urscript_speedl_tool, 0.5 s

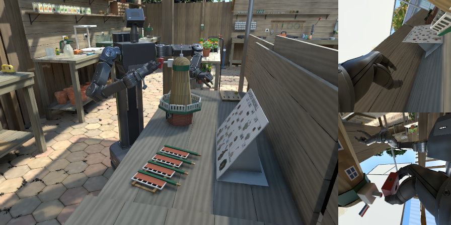R -53 234 1337, 81 -57 -9, 17 8 98, 49, tips 12 10 104, 19 72 105, 5 72 105, -9 35 47, -19 35 43. L 284 408 1512, 58 66 -47, -20 68 71, 18, tips 12 -18 105, 13 -60 105, 6 -37 62, -8 -34 56, -18 -33 50. Base. Camera 582, 0 38 93, 100 0 0

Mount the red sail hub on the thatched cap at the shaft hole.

speedl(in_tool([-0.005, -0.018, 0.003, 0.03, -0.05, 0.01]), a=5) # right
rq_move(146) # right
set_thumb([0.002, 0.001, 0.000]) # right
set_index([0.000, 0.000, 0.000]) # right
set_middle([0.000, 0.000, 0.000]) # right
set_ring([0.000, 0.002, -0.002]) # right
set_little([0.000, 0.000, 0.000]) # right
speedl(in_tool([0.000, 0.000, 0.000, 0.00, 0.00, 0.00]), a=5) # left
rq_move(199) # left
set_thumb([0.000, 0.000, 0.000]) # left
set_index([0.000, 0.000, 0.000]) # left
set_middle([0.000, 0.000, 0.000]) # left
set_ring([0.000, 0.000, 0.000]) # left
set_little([0.000, 0.000, 0.000]) # left
set_base([0.000, 0.000, 0.000])
